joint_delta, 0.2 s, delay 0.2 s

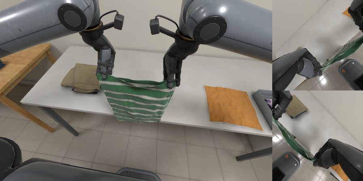R joints 79 61 -50 131 100 -101 80, 401 -57 1174, -50 -6 -86, 86 11 -50, 0, tips 16 37 125, 24 52 126, 6 53 126, -13 47 121. L joints 63 77 -35 135 102 -103 70, 404 160 1176, -50 4 -86, -86 5 50, 0, tips 16 -38 125, 24 -53 126, 6 -53 126, -13 -47 121. Torso joints 716. Base. Head 9 52. Camera 124 11 1464, 62 9 -78, 15 -99 0

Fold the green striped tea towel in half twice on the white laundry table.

R511499512495522489504501t502517495i499490497m500495497r500500500 L519507503494526493501500t503474490i499517493m500508496r500500500 T499 B500500500
